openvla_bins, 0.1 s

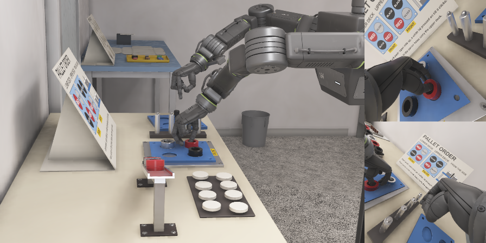R -4 -81 1623, -16 99 1, -88 -13 -45, 0, tips 18 37 67, 14 40 105, 5 37 62, -8 34 56, -19 32 50. L 9 58 1486, -3 97 26, 99 0 12, 12, tips 12 -26 105, 21 -50 105, 5 -51 105, -9 -35 47, -18 -35 43. Camera 476, 3 -96 -26

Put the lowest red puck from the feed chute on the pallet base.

128 128 128 128 128 128 0 128 128 128 128 128 128 128 128 128 128 128 128 128 128 128 128 126 127 128 128 128 77 128 128 128 128 128 128 128 128 128 128 128 130 128 129 129
